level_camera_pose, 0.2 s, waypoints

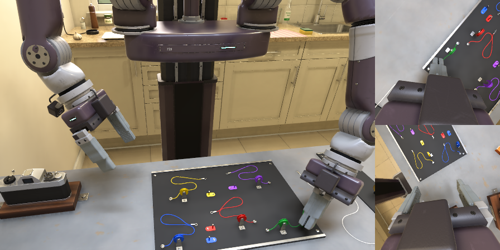R -145 312 415, 47 88 -10, -19 -1 -98, 94. L 254 428 328, -39 86 -33, -64 0 77, 2. Base. Camera 454, 0 52 86, 100 -1 0
R464578354547588490481499402094 L564607332461586467436500577002 B500500500

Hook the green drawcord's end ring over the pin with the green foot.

L564608332460586467436500577017
